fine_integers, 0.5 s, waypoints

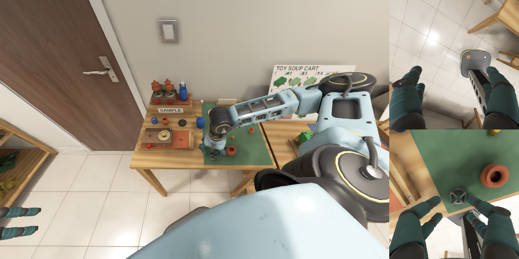R 327 -239 65, 4 -2 -100, -75 -66 -2, 46, tips 19 -31 131, 19 31 131, -19 31 131, -19 -31 131. L 291 330 259, 0 0 -100, 0 -100 0, 112, tips 19 66 131, 19 -66 131, -19 -66 131, -19 66 131. Base. Head -28 53. Camera 117 -36 592, 53 -29 -80, -47 -88 0
32686,-23931,6460,-28613,12926,-743,4573,1853,-3105,13109,1857,3088,13079,-1857,3144,13138,-1857,-3103,13133,29097,32958,25887,31405,7,-21,11170,1857,6610,13104,1857,-6608,13104,-1857,-6608,13104,-1857,6613,13102,0,0,0,-4909,9186

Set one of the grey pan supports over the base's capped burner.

32324,-25023,5199,-28522,13167,-104,4610,1852,-3149,13100,1857,3097,13072,-1857,3152,13132,-1857,-3113,13127,29182,33005,25846,31411,6,-49,11170,1857,6610,13104,1857,-6608,13104,-1857,-6608,13104,-1857,6614,13101,8,-3,-1,-4906,9181
